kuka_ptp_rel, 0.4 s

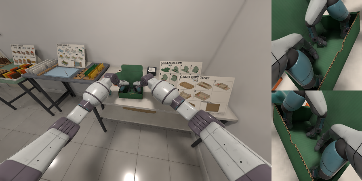R joints 78 17 -57 71 47 -58 8, 875 39 803, -1 1 -100, 82 57 0, 52, tips 21 20 153, 30 92 155, 6 94 154. L joints 67 25 -34 74 51 -66 -16, 874 155 802, -2 -2 -100, -80 60 0, 51, tips 20 -23 152, 30 -96 154, 6 -94 154. Torso joints 465. Base. Head 4 42. Camera 200 4 1433, 75 5 -66, 7 -100 0

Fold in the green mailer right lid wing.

R: PTP_REL {A1 -0.06, A2 0.17, A3 0.04, A4 0.51, A5 -0.09, A6 -0.25, A7 0.26}
R: GRIP(54.1)
R: SET_thumb({thumb_x 0.7, thumb_y 0.9, thumb_z 0.9})
R: SET_index({index_x 0.1, index_y 2.0, index_z 0.0})
R: SET_middle({middle_x -0.8, middle_y 1.1, middle_z 0.3})
L: PTP_REL {A1 1.85, A2 1.67, A3 1.67, A4 8.84, A5 -3.71, A6 -6.88, A7 11.17}
L: GRIP(10.1)
L: SET_thumb({thumb_x 0.5, thumb_y -10.5, thumb_z -1.6})
L: SET_index({index_x -0.3, index_y 8.0, index_z -0.5})
L: SET_middle({middle_x -0.1, middle_y 6.2, middle_z -0.5})
SET_torso({t1 1.1})
